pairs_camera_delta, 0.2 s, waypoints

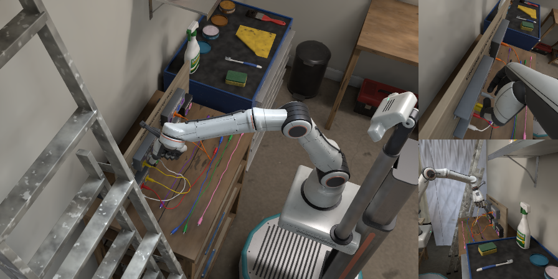R -217 79 1884, -49 66 58, 34 -47 82, 7, tips 24 46 155, 25 87 157, 9 61 104, -14 58 90, -31 56 80. Base. Camera 1737, 5 -61 -79

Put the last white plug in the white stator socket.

position x=+0 y=+0 z=+0 rotation rx=-0.3 ry=+0.4 rz=-0.4 grip=+2 thumb thumb_x=+0 thumb_y=+0 thumb_z=+0 index index_x=+0 index_y=+0 index_z=+0 middle middle_x=-1 middle_y=+1 middle_z=+1 ring ring_x=+0 ring_y=+0 ring_z=+3 little little_x=+0 little_y=+0 little_z=+1 | base forward=+0 left=+0 turn_left=+0.0
